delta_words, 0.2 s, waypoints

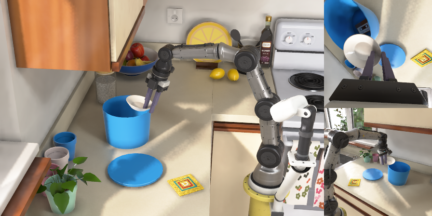R -46 900 1702, -29 96 3, 77 25 -58, 19. Camera 1101, 0 47 88, 100 -1 0

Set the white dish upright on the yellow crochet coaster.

R right 30 down 8 near 43 tipright 3 close 19
